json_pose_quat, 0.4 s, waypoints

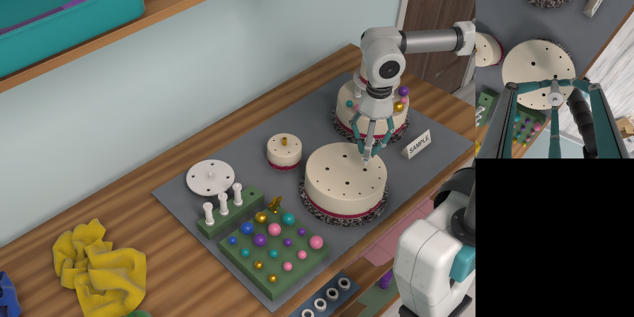R 378 -225 170, 0 1 -100, -100 -2 0, 14, tips 0 -14 199, 12 7 200, -11 7 199. Camera -177 645 1158, 56 -44 -71, -65 -76 -4
{"arm": {"position": [0.378, -0.225, 0.170], "rotation": [0.001, -0.714, 0.700, 0.003], "gripper": 0.014, "thumb": [0.000, -0.014, 0.199], "index": [0.012, 0.007, 0.200], "middle": [-0.011, 0.007, 0.199]}}

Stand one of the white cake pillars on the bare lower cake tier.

{"arm": {"position": [0.377, -0.227, 0.167], "rotation": [-0.001, -0.714, 0.700, 0.003], "gripper": 0.000, "thumb": [0.000, -0.009, 0.197], "index": [0.005, 0.002, 0.196], "middle": [-0.004, 0.003, 0.196]}}
